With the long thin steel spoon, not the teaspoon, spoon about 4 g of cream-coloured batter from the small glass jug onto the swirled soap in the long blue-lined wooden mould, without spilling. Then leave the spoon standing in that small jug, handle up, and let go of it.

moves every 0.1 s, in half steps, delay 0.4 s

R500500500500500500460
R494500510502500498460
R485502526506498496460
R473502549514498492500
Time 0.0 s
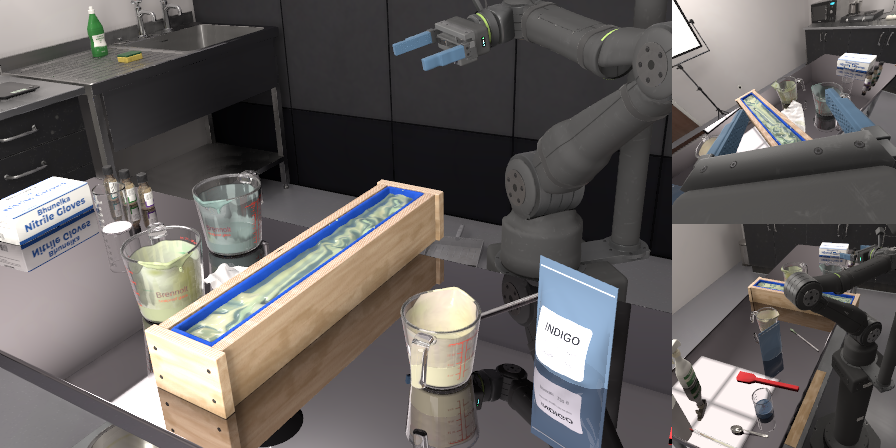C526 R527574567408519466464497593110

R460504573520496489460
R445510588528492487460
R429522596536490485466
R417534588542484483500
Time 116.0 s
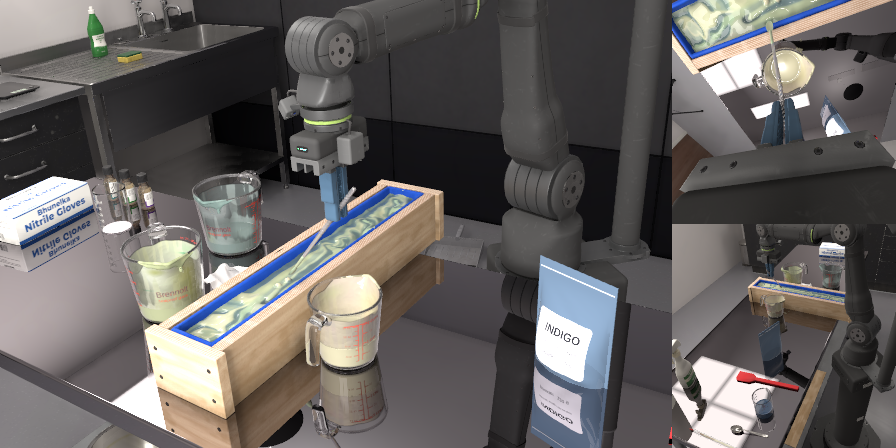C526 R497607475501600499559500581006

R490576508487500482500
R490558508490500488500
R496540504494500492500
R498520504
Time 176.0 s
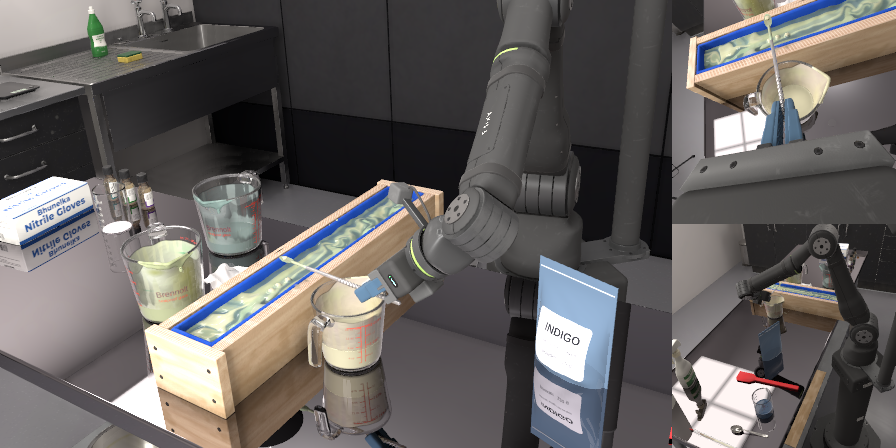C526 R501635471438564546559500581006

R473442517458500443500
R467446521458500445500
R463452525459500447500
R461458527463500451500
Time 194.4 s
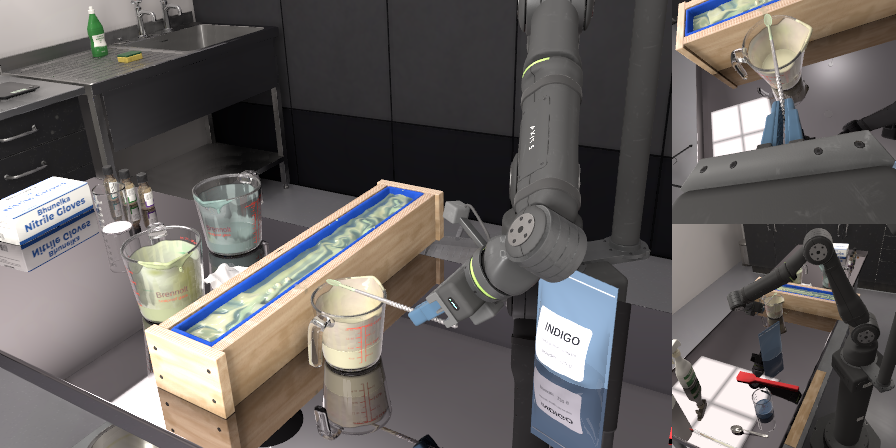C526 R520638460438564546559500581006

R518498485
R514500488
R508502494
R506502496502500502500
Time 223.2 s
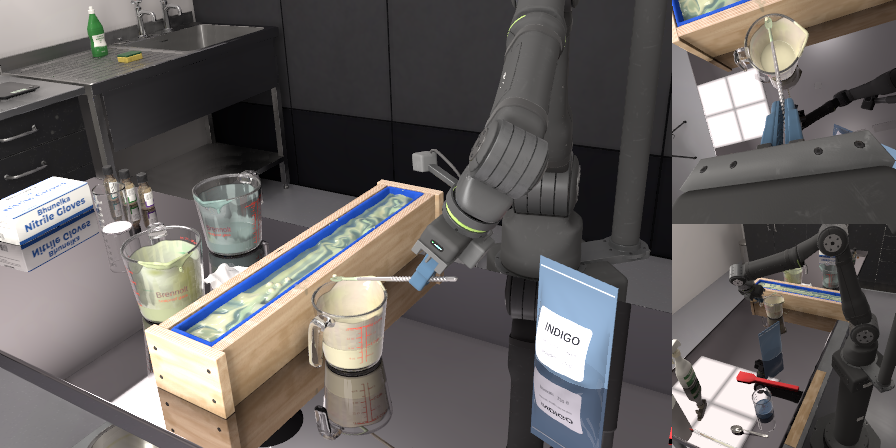C526 R521624460463587531558496581006

R471530521469500459500
R480548513477500469500
R488548510487500482500
R494538506494500492500
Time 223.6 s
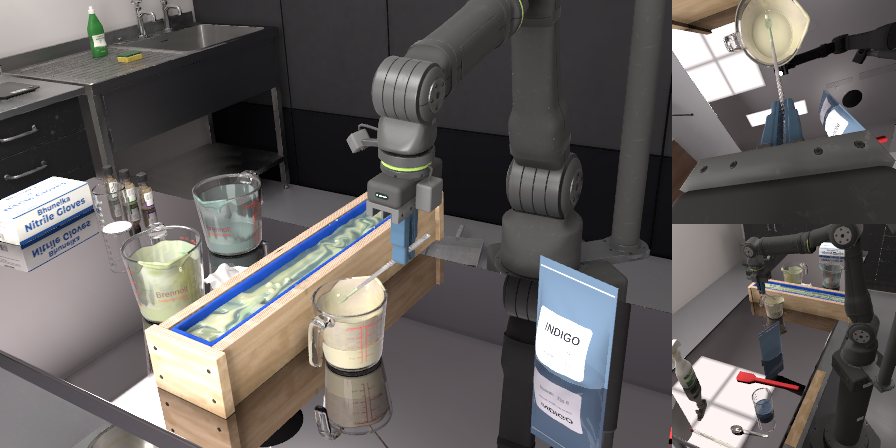C526 R516618464500600503557497582006

R498522502498500496500
R500512500504500504500
R510518492527500535500
R521530481550500565500
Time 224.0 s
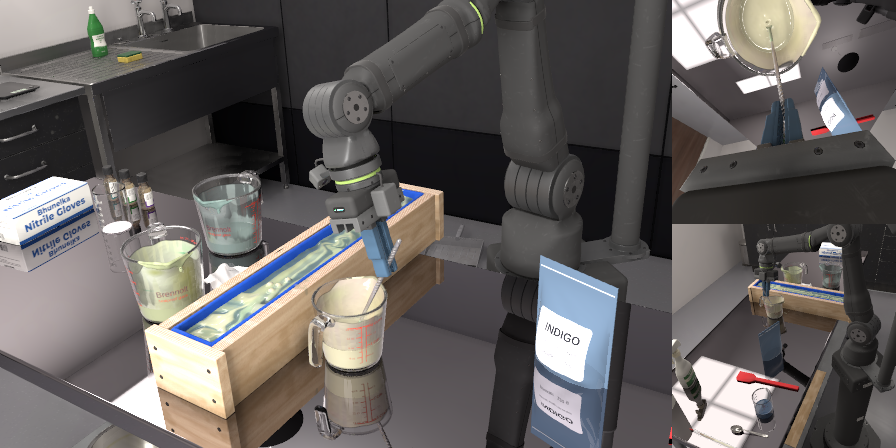C526 R511626467523596485556499583006

R537522467562500584500
R543512463565500590500
R537522471565498592500
R520530485560498586500
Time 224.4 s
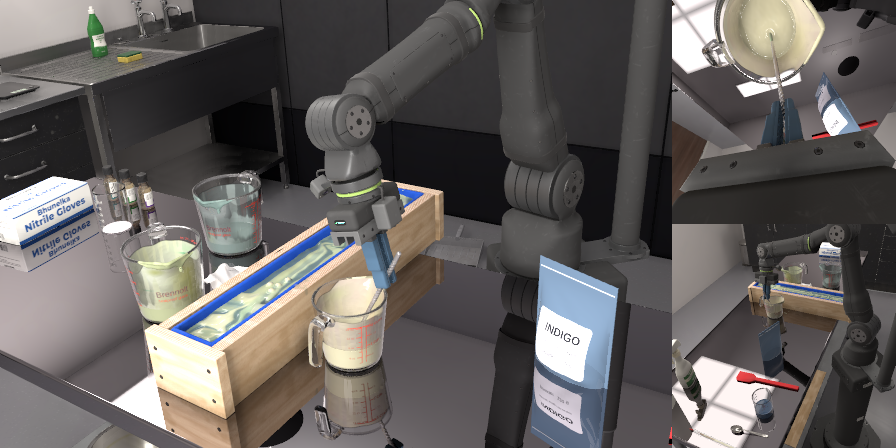C526 R511631467516598492557497582006

R512502492537498553500
R512472492513500520500
R506470498
hold
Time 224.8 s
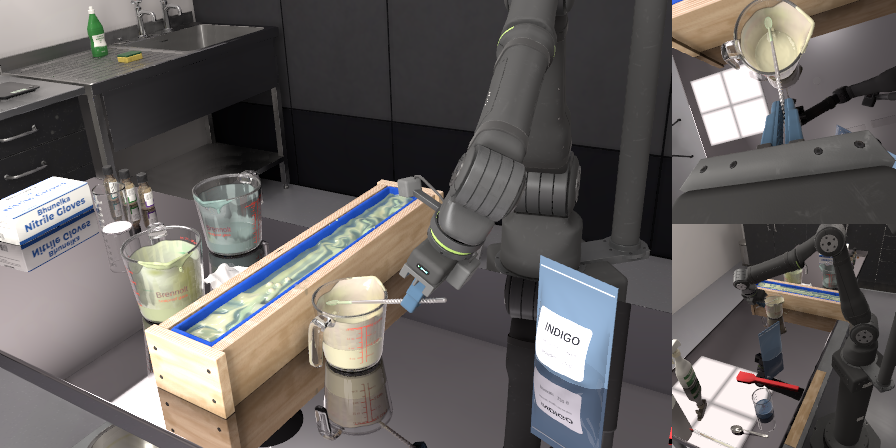C526 R519636461455581537559495581006

hold
hold
hold
hold
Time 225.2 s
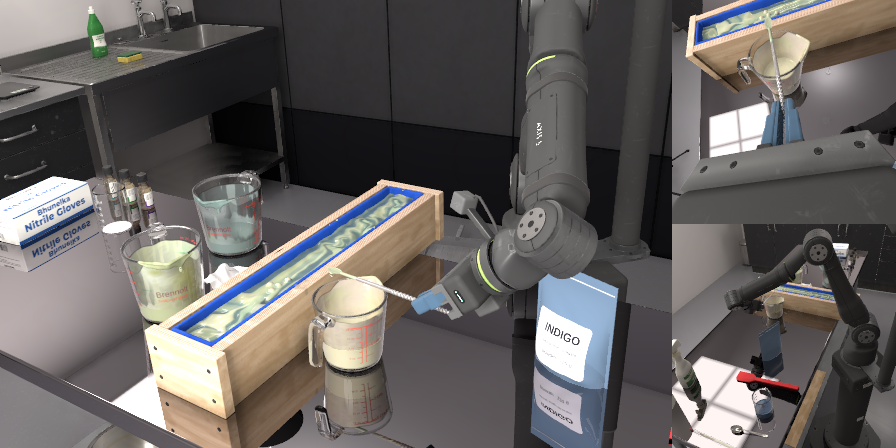C526 R521633460438562548559497580006

hold
hold
hold
hold
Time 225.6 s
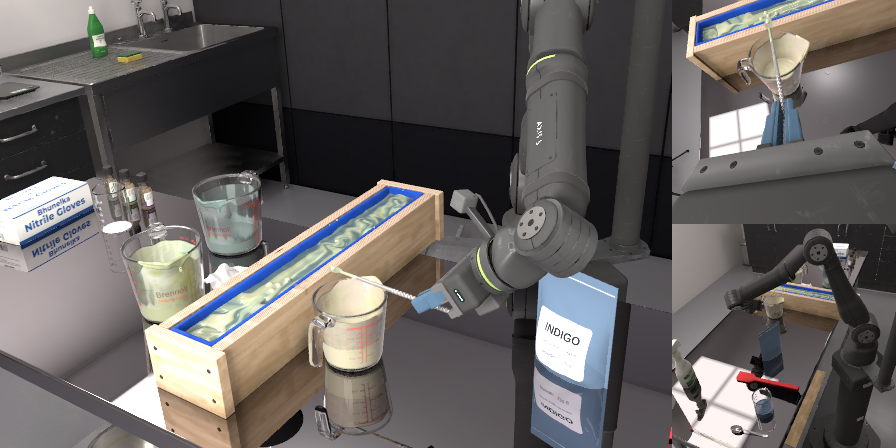C526 R521633460438562548559496580006

hold
hold
hold
hold
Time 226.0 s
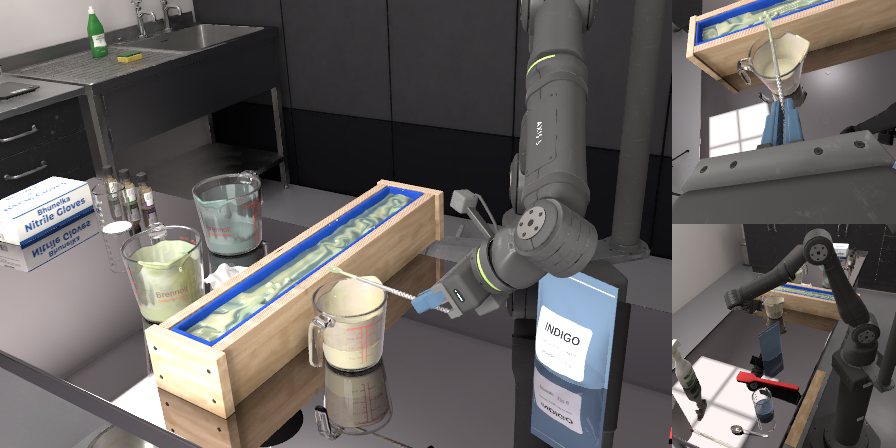C526 R521633460438562548559496580006

hold
hold
hold
hold
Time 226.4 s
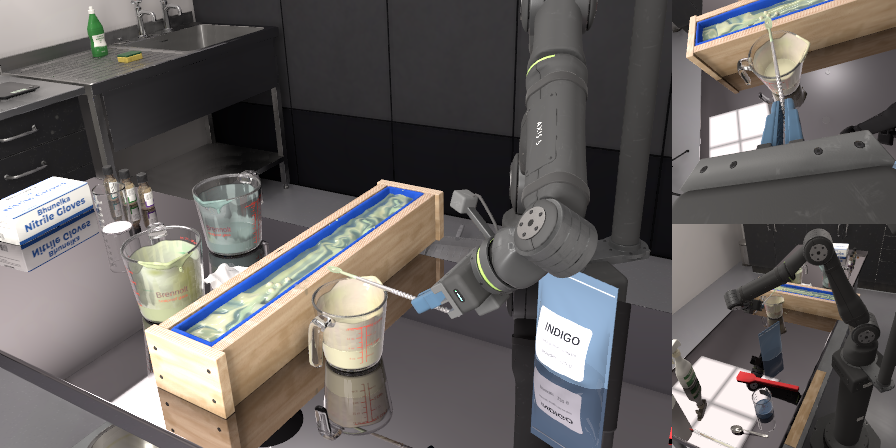C526 R521633460438562548559496580006

R502490500494500492500
R502480498487500482500
R500466500475500469500
R498456500469500457500
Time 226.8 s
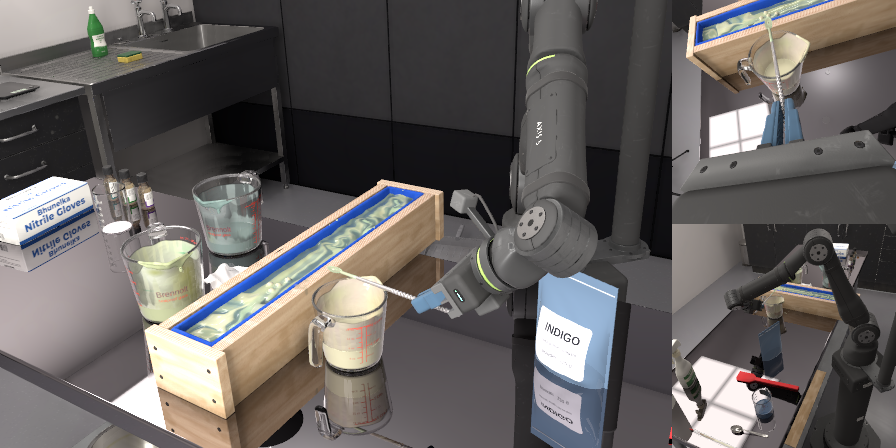C526 R521633460438562548559496580006

R494448506463500451500
R488452510461500449500
R479458517459500447500
R473470517461500447500
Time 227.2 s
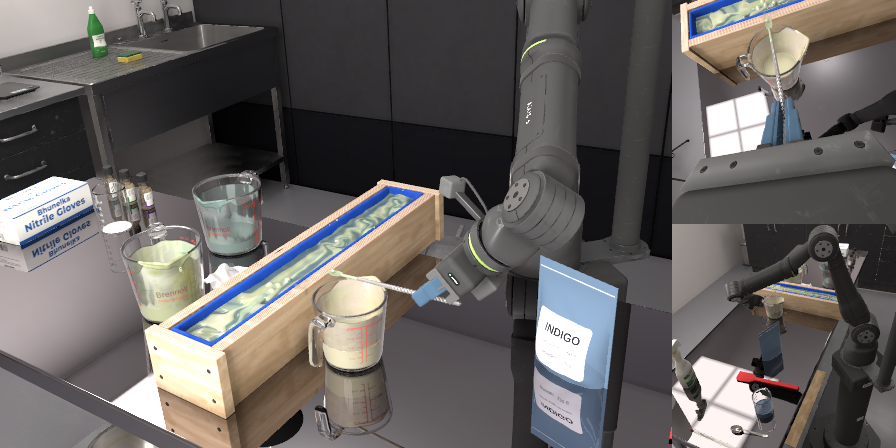C526 R521630459447574542559497581006

R469488521461500449500
R469508523463500451500
R473532521469500459500
R480548515477500469500
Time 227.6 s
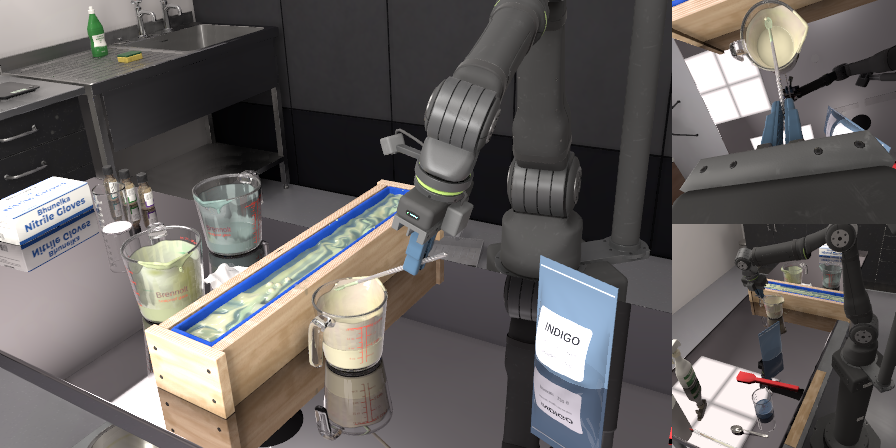C526 R519619462480597517558497582006

R488548508489500482500
R494536504494500492500
R498522502
R500512500504500504500
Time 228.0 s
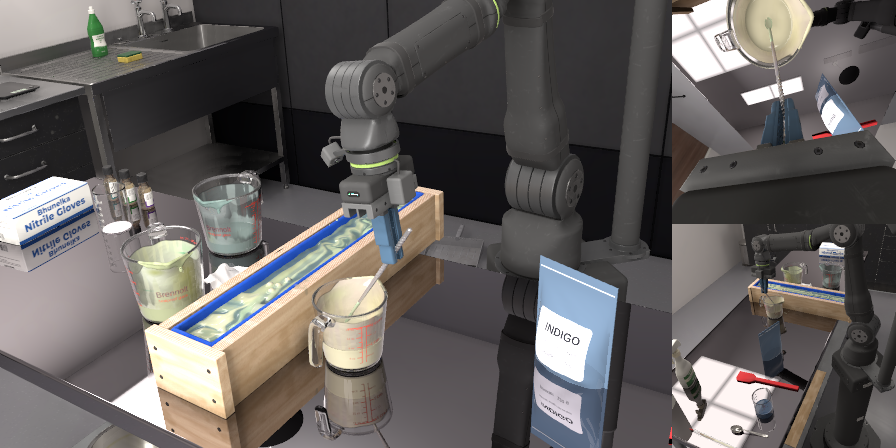C526 R512621466516598491557499582006

R508520492527500533500
R521530481550500565500
R537520469562498584500
R545510463565498590500
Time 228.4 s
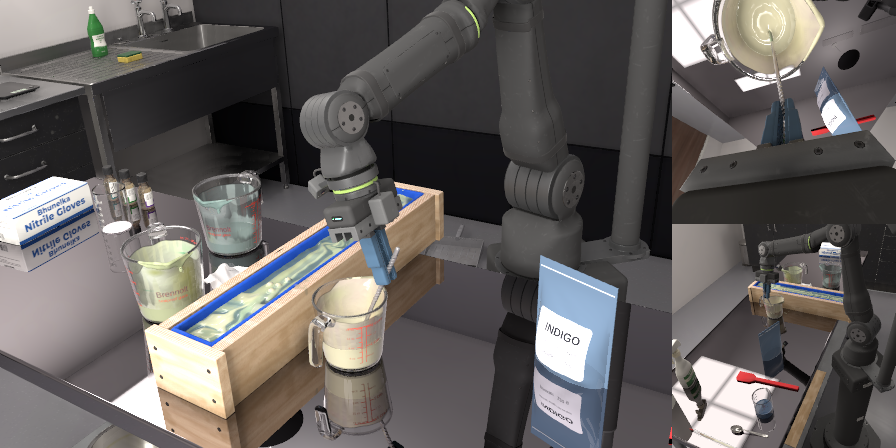C526 R511629467525596484557499582006

R535522473563500590500
R520532485558500584500
R512504492535498551500
R512472494
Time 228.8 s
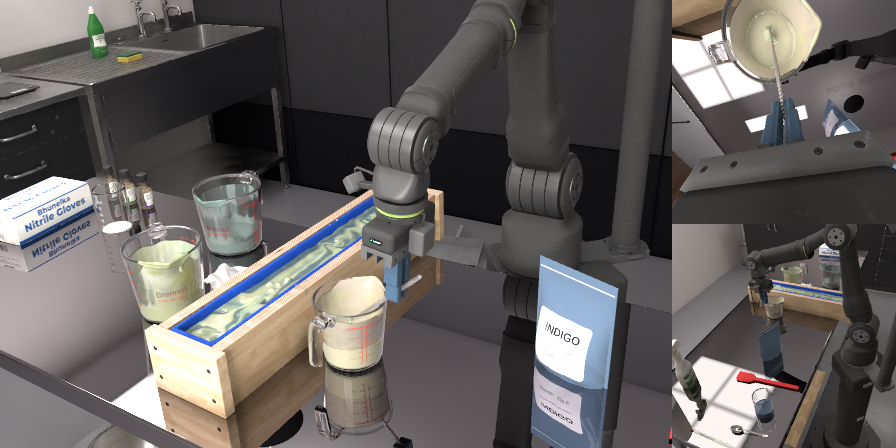C526 R515633464485598516557496582006

R506470498
R502488498
hold
hold
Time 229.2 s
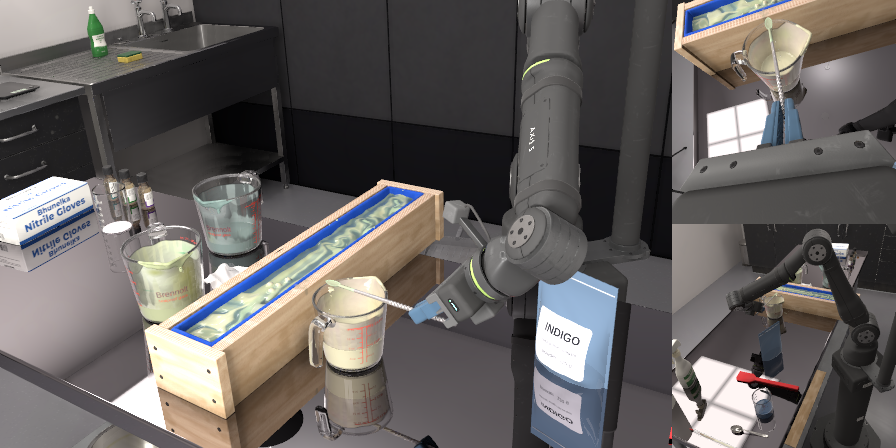C526 R520637460439563548559496581006

hold
hold
hold
hold
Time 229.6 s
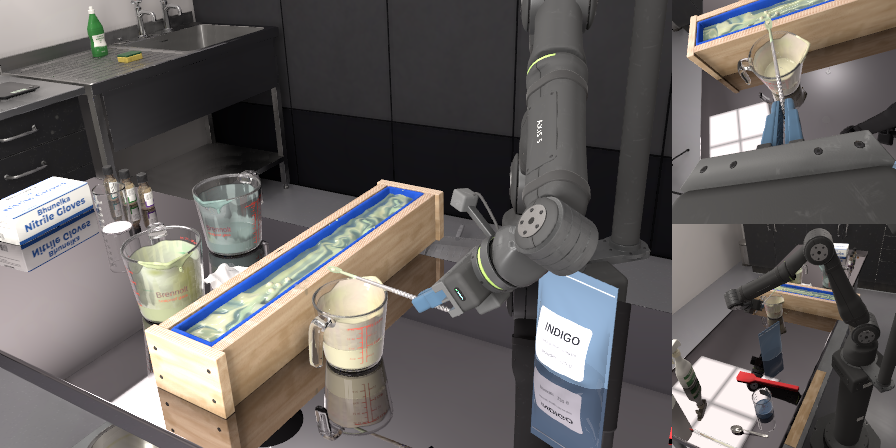C526 R521633460438563548559497581006

hold
hold
hold
hold
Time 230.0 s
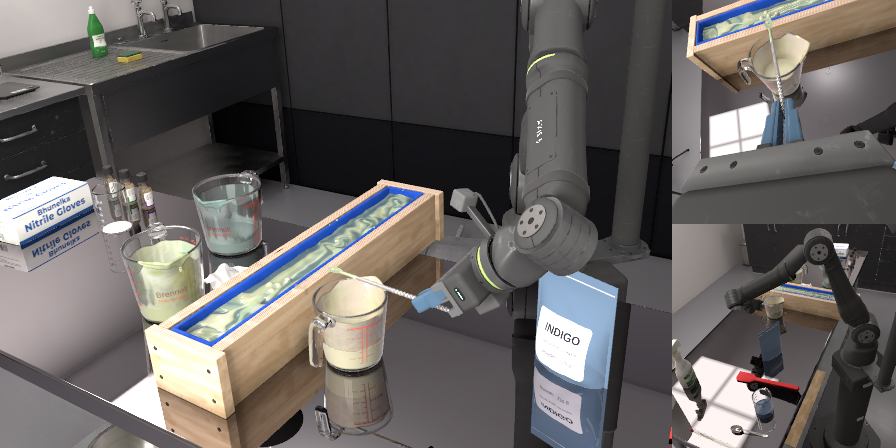C526 R521633460438563548559497581006

hold
R502492498494500492500
R502480498487500482500
R500466500477500469500
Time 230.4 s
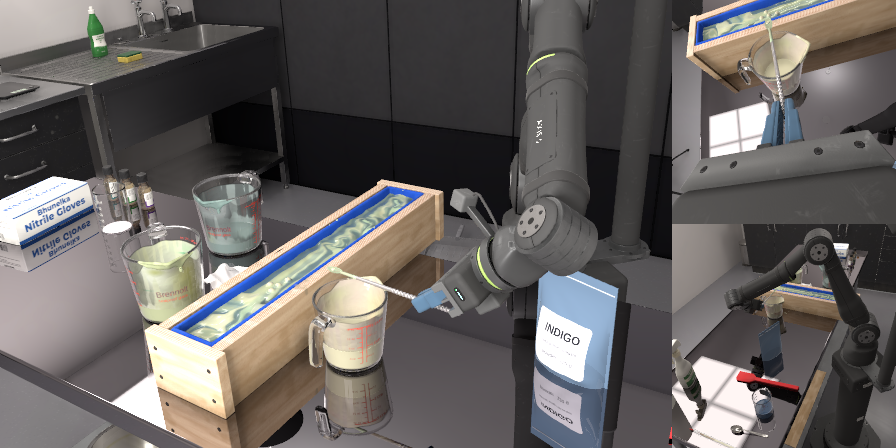C526 R521633460438563548559497581006

R498456502469500459500
R492450506465500453500
R486452510463500449500
R480460513461500447500
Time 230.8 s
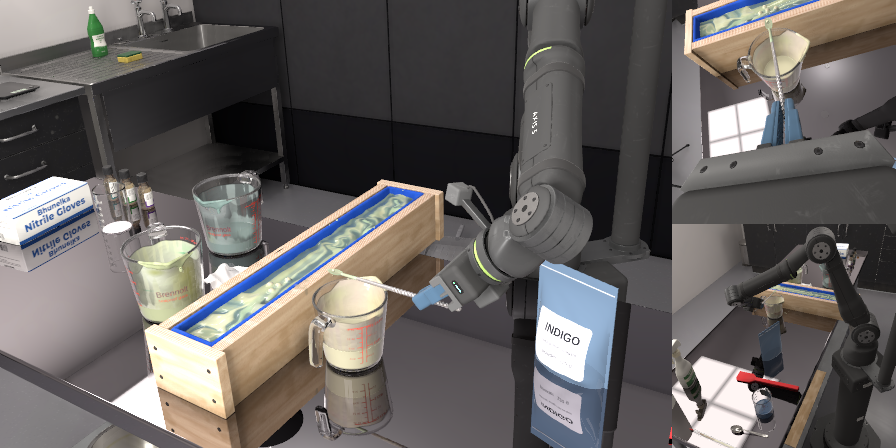C526 R521631459443569545559496581006

R475470517461500447500
R469490521461500447500
R469508523463500451500
R471532521469502459500
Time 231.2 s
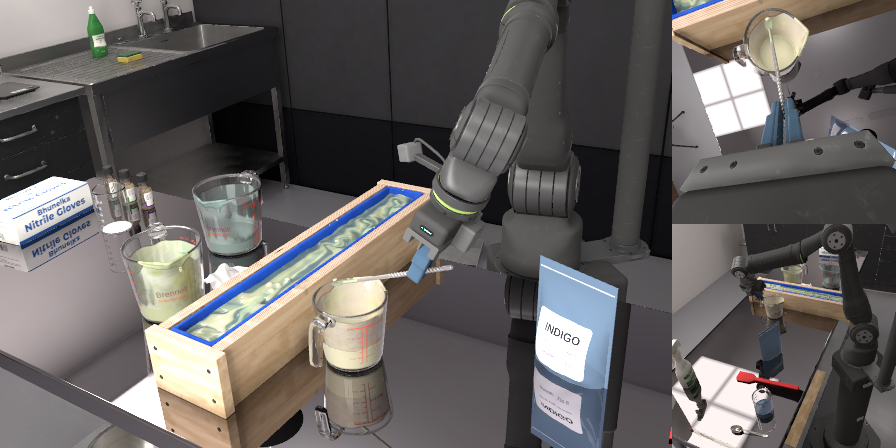C526 R520621461471592525558497582006

R482546515479502471500
R486548510487500482500
R494536504492500492500
R498524502
